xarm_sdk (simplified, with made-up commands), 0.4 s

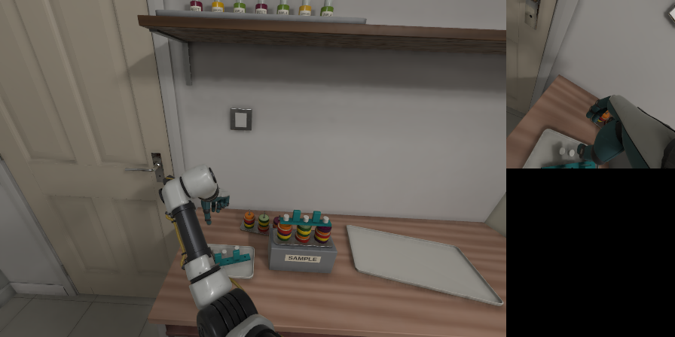R 642 -227 169, 0 1 -100, 75 -66 -1, 49, tips 15 14 125, 24 79 126, 6 78 125, -10 41 66, -22 39 59. Base. Camera 112 -50 622, 76 -48 -44, -52 -86 4
arm.set_servo_cartesian([641.8, -227.0, 168.8, -179.7, -0.2, 49.0])
arm.set_gripper_position(436)
arm.move_thumb(15.1, 14.3, 124.6)
arm.move_index(23.6, 78.6, 125.6)
arm.move_middle(6.3, 78.5, 125.2)
arm.move_ring(-10.3, 40.7, 65.7)
arm.move_little(-21.5, 38.8, 59.5)
base.move(0.0, 0.0, 0.0)

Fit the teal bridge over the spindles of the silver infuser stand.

arm.set_servo_cartesian([586.6, -256.5, 131.2, -179.6, -0.4, 67.3])
arm.move_thumb(15.3, 14.4, 124.6)
arm.move_middle(6.3, 78.6, 125.2)
arm.move_ring(-10.3, 40.7, 65.9)
arm.move_little(-20.7, 38.8, 59.1)
